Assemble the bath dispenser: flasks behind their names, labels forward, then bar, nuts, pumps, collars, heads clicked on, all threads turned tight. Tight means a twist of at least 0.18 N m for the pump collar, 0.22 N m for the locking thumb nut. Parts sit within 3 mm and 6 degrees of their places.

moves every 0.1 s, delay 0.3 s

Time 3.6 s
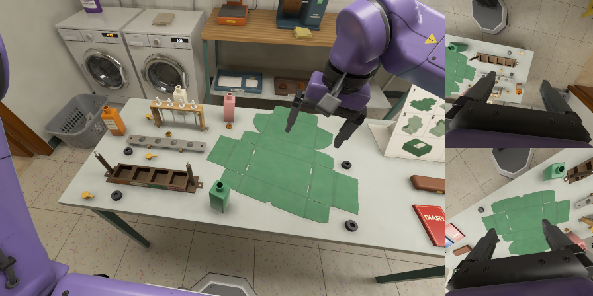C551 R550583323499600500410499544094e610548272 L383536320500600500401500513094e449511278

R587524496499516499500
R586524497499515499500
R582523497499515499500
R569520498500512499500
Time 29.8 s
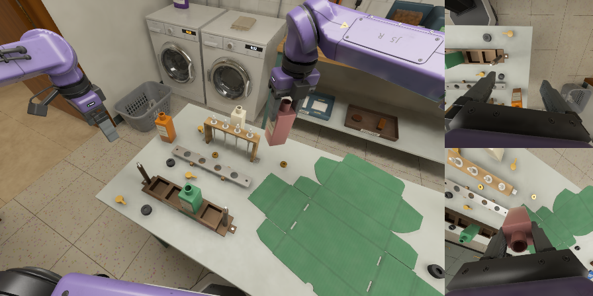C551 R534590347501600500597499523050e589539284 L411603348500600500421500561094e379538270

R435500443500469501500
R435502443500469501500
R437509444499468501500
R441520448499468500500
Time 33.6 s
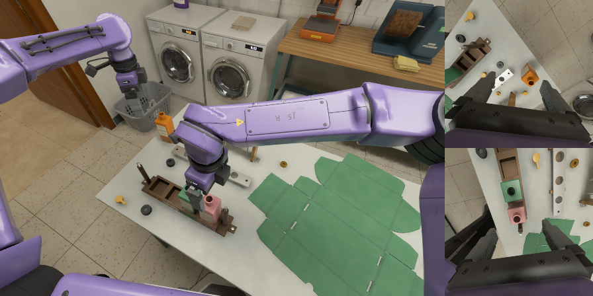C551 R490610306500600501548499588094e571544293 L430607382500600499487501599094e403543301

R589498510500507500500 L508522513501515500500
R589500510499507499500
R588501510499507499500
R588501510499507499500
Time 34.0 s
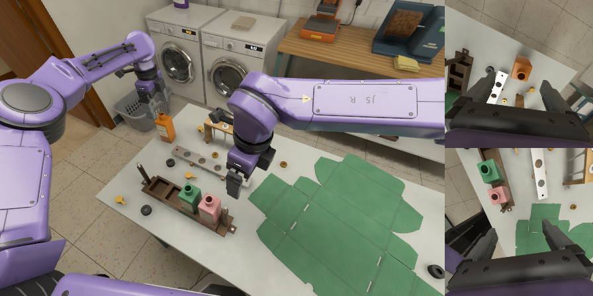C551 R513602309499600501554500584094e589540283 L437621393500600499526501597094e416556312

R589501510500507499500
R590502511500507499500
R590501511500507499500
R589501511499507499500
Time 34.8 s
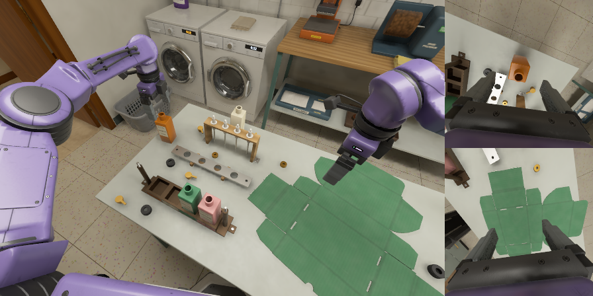C551 R571602317499600500567500575094e622550252 L437623394500600500529500596094e417558313

R571502508500505499500
R554502505499504499500
R532501503
hold
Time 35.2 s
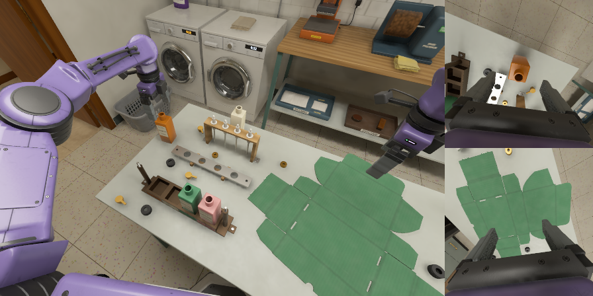C551 R598602320499600501572500570094e627556242 L437623394500600500529500596094e417558313

R505501501
hold
hold
hold
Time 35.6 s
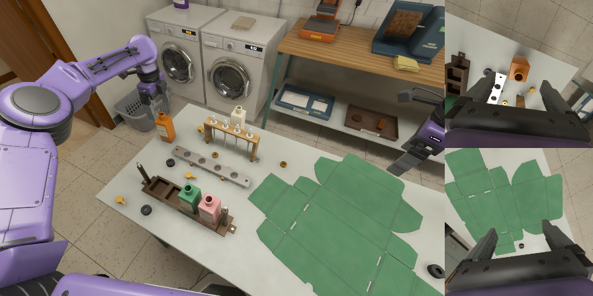C551 R609602321499600500574501568094e628557240 L437623394500600500529500596094e417558313

L501511499500502500480
L500523499500503500478
L500534499500504500500
L500538500500504499500
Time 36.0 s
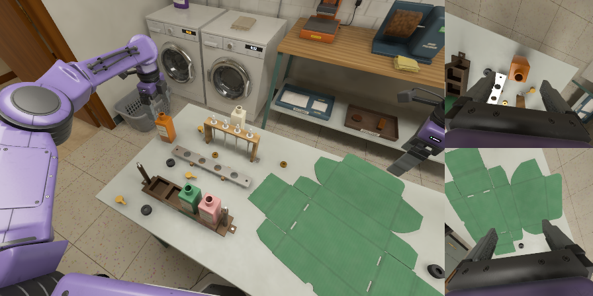C551 R609603321500600500574500567094e628557240 L437623394500600500529500596089e417558313

L500536500
L500531500
L500520500
L500510500
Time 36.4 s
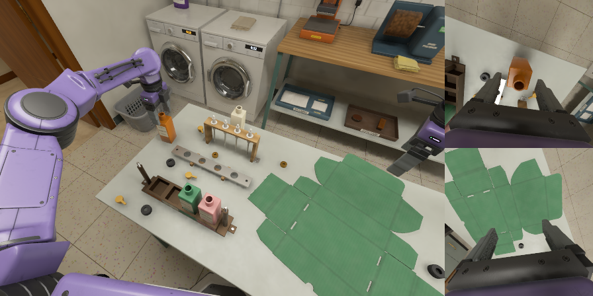C551 R609603321500600500574500567094e628557240 L437632394500600500533500594072e417561314

hold
L500501500500500500460
L500500500500500500460
L500500500500500500460
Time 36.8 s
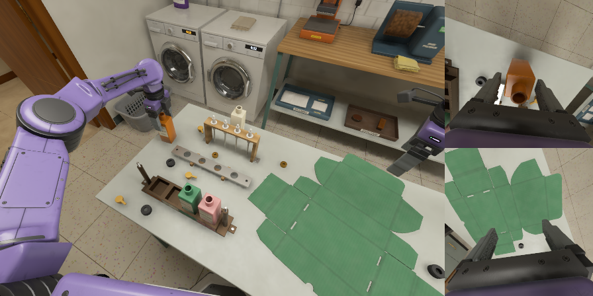C551 R609603321500600500574500567094e628557240 L437640394500600500534500594072e418565314

L500499500500500500460
L500499500501500500490
L500499500501500500490
L500500499500500500490
L500500499
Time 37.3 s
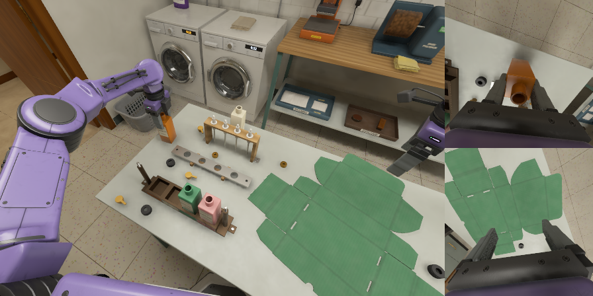C551 R609603321500600500574500567094e628557240 L437640394500600500534500594050e418565315

hold
hold
hold
hold
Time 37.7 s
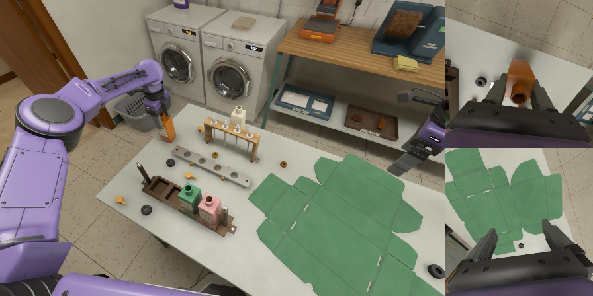C551 R609603321500600500574500567094e628557240 L437640394500600500534500594050e418565314

L500489500e497497498
L500476500e496491497
L500459500e496484496
L500446500e499478495
L500432500e502474494
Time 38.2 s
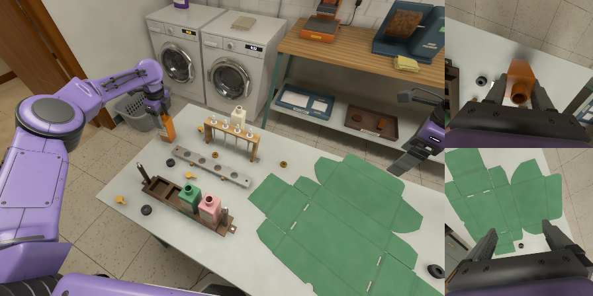C551 R609603321500600500574500567094e628557240 L437640394500600500534500594050e418565314

L500423500e506473494
L500418499
L500419496
L501431480500501501500
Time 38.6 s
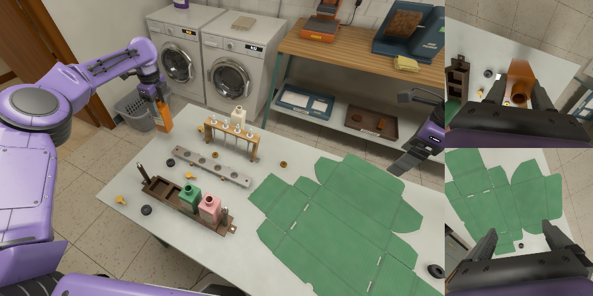C551 R609603321500600500574500567094e628557240 L437624394500600500534500594050e417559313

L502448460500503501500
L503470438500504500500e443463459
L503486424500505499500e435473452
L504497416499505499500e437484450
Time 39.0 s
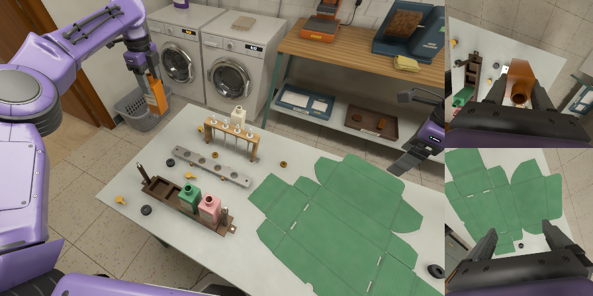C551 R609603321500600500574500567094e628557240 L437598392500600500534500594050e419549310

L505501414499505500500e444492451
L507502415498505500500e451499453
L507502416498506500500e456505455
L506509419498506500500e460512459
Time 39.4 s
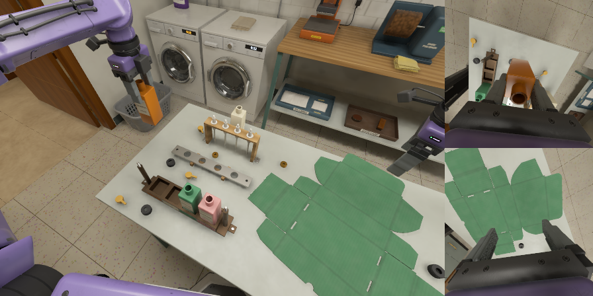C551 R610602321500600500574500567094e628557240 L439590368500600502539499592050e400538296

L505520425499505500500e465519466
L503542447
L502562471
L501576490
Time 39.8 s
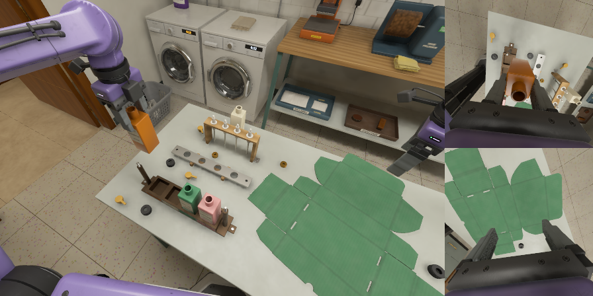C551 R609603321500600500574500567094e627557240 L440591341500600501545499589050e384539281

L501577498499501499500
L501564499
L500548498e498518508
L500527498
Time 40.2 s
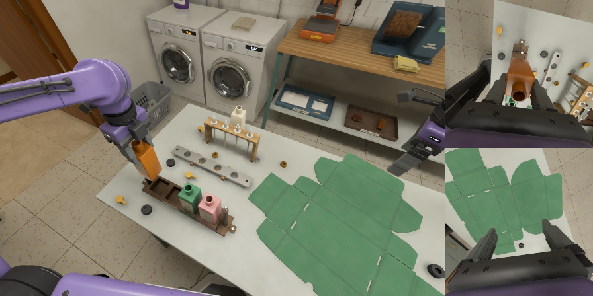C551 R610602321500600500574500567094e628557241 L441607331499600500546500589050e377547277

L500513499
hold
hold
hold
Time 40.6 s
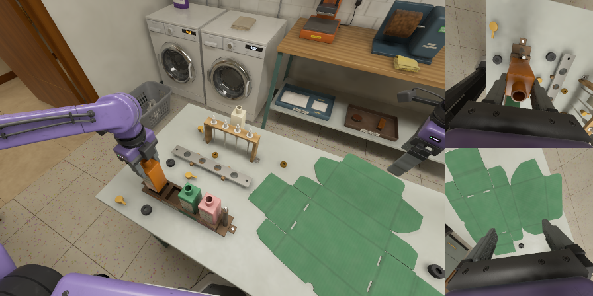C551 R610602321500600500574500567094e628557240 L441626330500600500547500588050e376553280

hold
L500505499
L501511499
L501517499
L501519500
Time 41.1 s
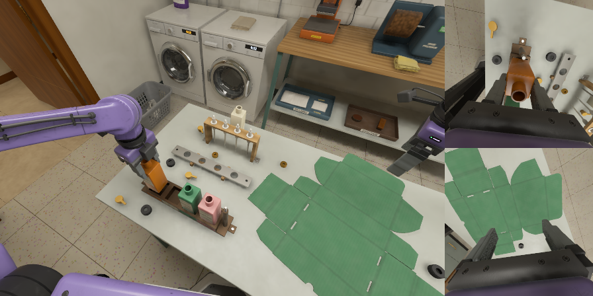C551 R609602321500600500574500567094e628557240 L441626330500600500547500588050e376554280

L500521500
L500520500
L500515500
L500508500
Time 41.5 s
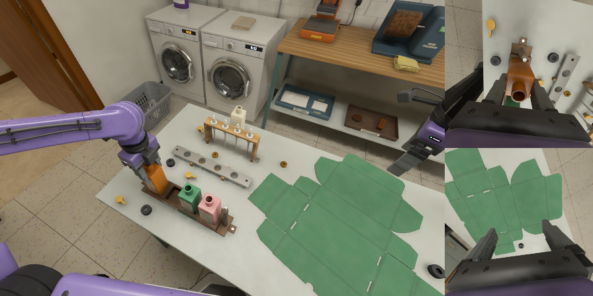C551 R609603321500600500574500567094e628557240 L441632330500600500547500588050e376554281

hold
hold
hold
L500499500500500500516
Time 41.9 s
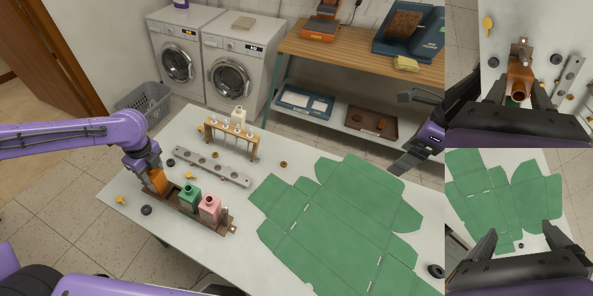C551 R609602321500600500574500567094e628557240 L441637330500600500547500588050e377555282

hold
hold
hold
L500499500
L500491500
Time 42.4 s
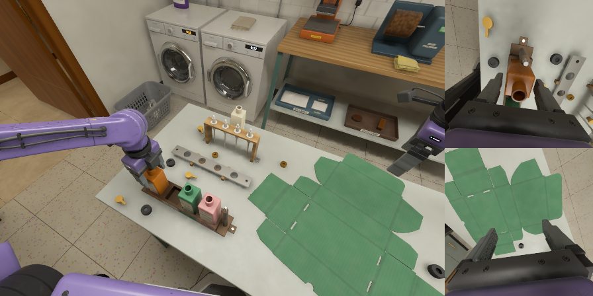C551 R609602321500600500574500567094e628557240 L441636330500600500547500588066e377556283

L500480500
L500467499
L500459499500500500528e497492490
L500460499e498493492
L500467500
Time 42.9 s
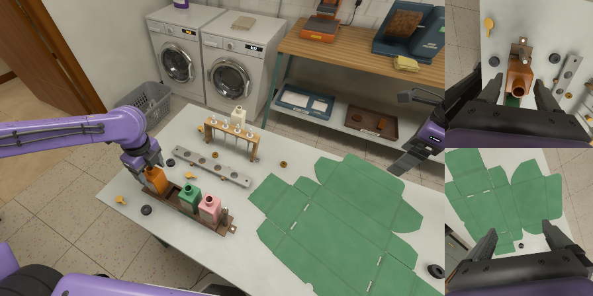C551 R609603321500600500574500567094e628557240 L441634330500600500547500588066e377555282

L500480500
hold
L500497500
hold
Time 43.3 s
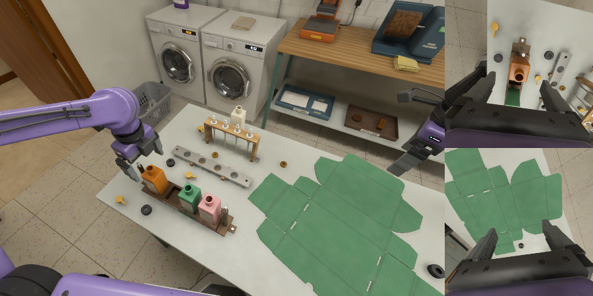C551 R609603321500600500574500567094e628557240 L441621330501600501547499588094e376553279

hold
hold
hold
hold
B500500503
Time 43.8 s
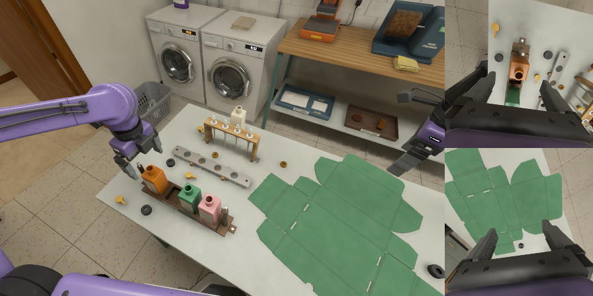C551 R609603321500600500574500567094e628557240 L441619330500600500547500588094e376552279

B502500513
B504500529
R498499501 L498500500 B506500544
L497501501 B507500555
R497499502 B509501565
B510501572
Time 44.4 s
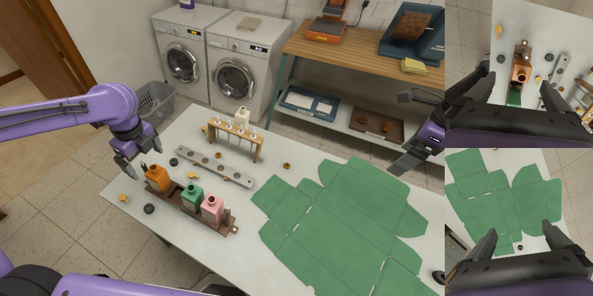C551 R609603321500600500574500567094e627558243 L441619330500600500547500588094e375552278

B510501575
L499500500 B509501575
R500500500 B509501573
B508501568
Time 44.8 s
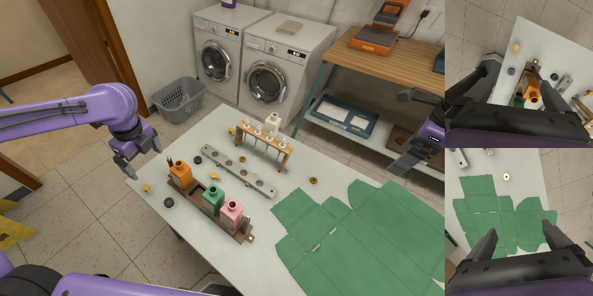C551 R609602321500600500574500567094e628557240 L441619330500600500547500588094e376552278

B507501558
B505501546
B504500532
R502500498 L502499499 B502500517
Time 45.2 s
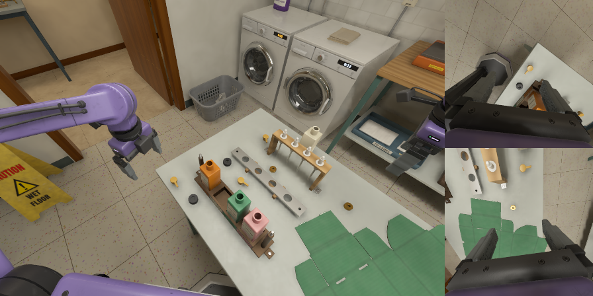C551 R609603322500600499574500567094e628557241 L441619330501600500547500588094e376552278

hold
R502500498 L503500500
hold
hold
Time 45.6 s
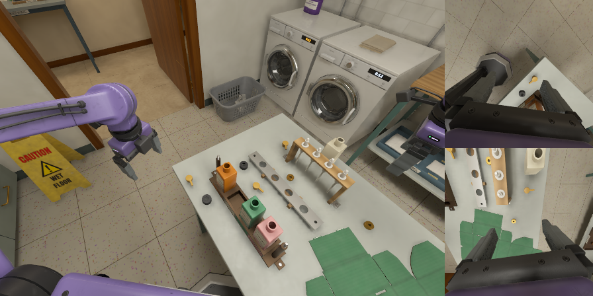C551 R609602322500600499574500567094e628557240 L441619330501600500547500588094e376552278

hold
R498500508500513500500 L495487503500494500500 B500500500
R496500515500527500500 L488473506500486500500
R494500525500544500500 L473458516500474500500
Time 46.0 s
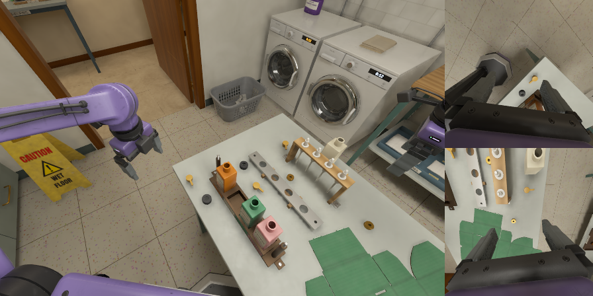C551 R609603321500600500574500567094e628557240 L441619330500600500547500588094e376552279

R491500530500554500500 L456454525500464500500
R490500534500559500500 L440463535500459500500
R489500534500561500500 L432478539500460500500e494504491
R491502534501562500500 L438491535499467500500e496505496
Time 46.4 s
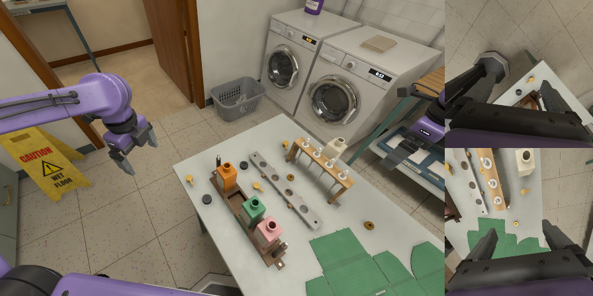C551 R608603325500600499588500548094e626556244 L438612332500600500535500594094e375550276

R491503532501562499500 L451498528499475501500e498504500
R492506531501562499500 L470500517
R493508529500562500500 L486500508500493501500
R494511527501562500500
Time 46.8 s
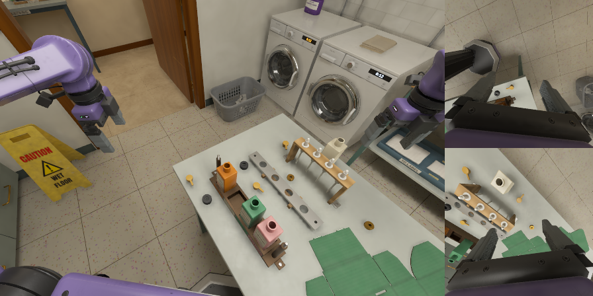C551 R606603336500600499598500482094e622553254 L419603343501600500492500600094e373551272

R494513526501562500500
R493516524501562500500
R493518522500563500500
R494521521500563500500
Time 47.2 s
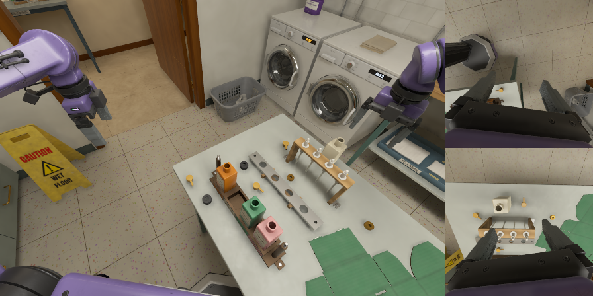C551 R603605346500600499563500422094e618553264 L411603348501600500479500598094e373551273

R495523519500562500500
R496526518500562500500
R496527516500561500500
R497526513500555500500
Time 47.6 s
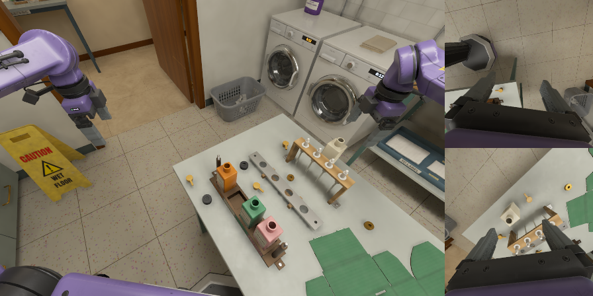C551 R601611354500600500496500400094e614556271 L411603348500600500479500598094e373551273

R497522510501545500500e496516510
R499514506501529500500
R499507502
hold
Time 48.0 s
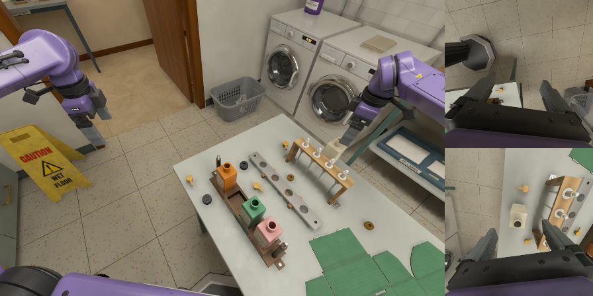C551 R600618359500600499440499420094e611560277 L411603348500600500479500598094e373551273

hold
hold
R500500500
R500506500500500500480
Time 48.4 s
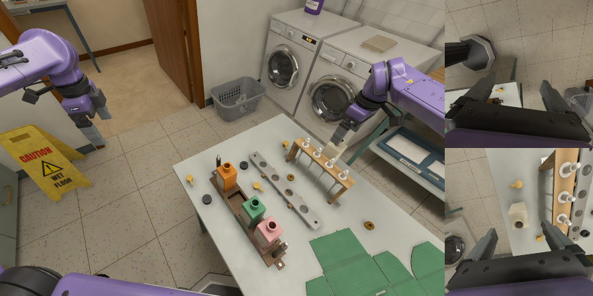C551 R599623361500600500417500444094e610563278 L411603348500600500479500598094e373551273

R500516500
R500528499499500500483
R500536499
R500537500
